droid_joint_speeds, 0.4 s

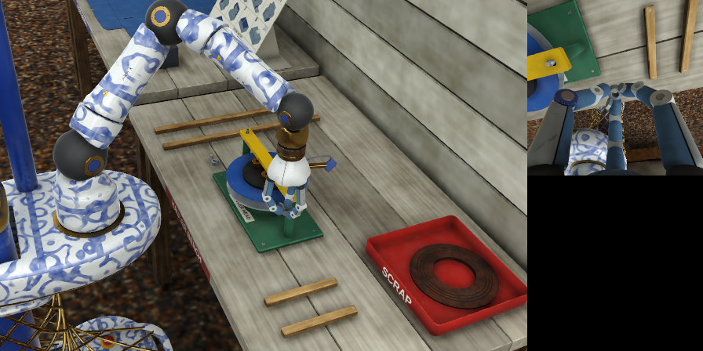R joints -22 38 -68 102 39 66 74, 457 -203 177, 0 0 -100, -68 -73 0, 13, tips 0 -16 146, 14 8 146, -10 6 145. Torso joints 494. Base. Camera -40 -1127 1063, 34 72 -61, 92 -39 6

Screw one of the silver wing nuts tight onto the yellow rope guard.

[0.00, -0.24, 0.36, -0.18, -0.35, 0.02, -1.40, 1.00, 0.000, 0.000, 0.000, 0.003, -0.003, -0.002, 0.000, 0.000, 0.000, 0.000, 0.000, 0.000, 0.000]
